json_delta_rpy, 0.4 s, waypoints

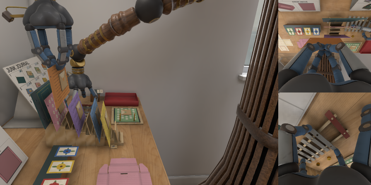R 779 -86 35, 0 0 -100, -97 -25 0, 117, tips 0 -68 179, 136 0 165, 0 68 179, -136 0 165. L 668 261 321, -10 -3 -99, 88 -47 -8, 2, tips 0 11 177, 11 1 178, 0 -10 178, -10 0 178. Base. Camera 317 799 434, 15 -94 -30, -98 -18 6

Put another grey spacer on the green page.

{"right": {"position": {"x": -75.1, "y": -5.6, "z": 29.9}, "rotation": {"roll": 0.0, "pitch": 0.1, "yaw": -0.2}, "grip": 0.58, "thumb": {"thumb_x": 0.0, "thumb_y": 1.0, "thumb_z": 0.0}, "index": {"index_x": 5.0, "index_y": 0.0, "index_z": -3.6}, "middle": {"middle_x": 0.0, "middle_y": -2.4, "middle_z": -0.1}, "ring": {"ring_x": -4.0, "ring_y": 0.0, "ring_z": -3.0}}, "left": {"position": {"x": -0.2, "y": 0.2, "z": 0.7}, "grip": 0.00, "thumb": {"thumb_x": -1.0, "thumb_y": -18.0, "thumb_z": -11.1}, "index": {"index_x": -26.0, "index_y": -4.9, "index_z": -18.0}, "middle": {"middle_x": 1.0, "middle_y": 34.0, "middle_z": -26.0}, "ring": {"ring_x": 30.0, "ring_y": -0.9, "ring_z": -22.0}}}
